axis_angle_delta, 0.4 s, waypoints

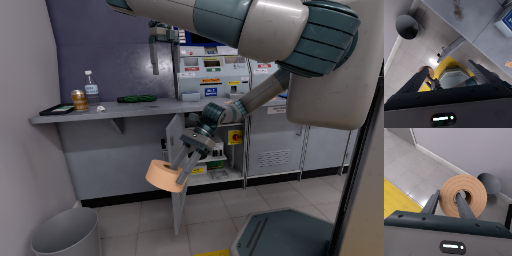R 409 261 625, 20 67 -71, 96 -28 0, 51. L 627 25 957, 0 0 -100, 0 -100 0, 128. Camera 23 676 986, 56 -76 -32, -81 -58 -4

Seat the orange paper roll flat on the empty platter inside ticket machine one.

right position: 0.0 -0.1 -10.4; rotation: 0.13 -0.99 0.00 0.6; gripper: 4.1
left position: 0.0 0.0 -10.6; rotation: 0.79 0.40 -0.46 0.1
